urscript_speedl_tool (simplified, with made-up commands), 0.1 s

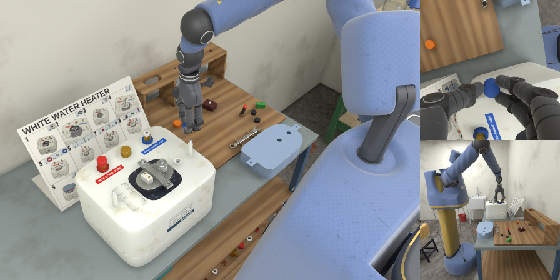R -17 870 963, -1 100 1, 44 1 -90, 16, tips 0 -20 176, 15 18 178, -15 19 178. Base. Camera 1113, 5 70 71, 100 -7 0

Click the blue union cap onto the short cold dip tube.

speedl(in_tool([-0.206, -0.024, -0.073, 0.00, 0.00, 0.00]), a=5)
rq_move(253)
set_thumb([0.000, 0.000, 0.000])
set_index([0.000, 0.000, 0.000])
set_middle([0.000, 0.000, 0.000])
set_base([0.000, 0.000, 0.00])
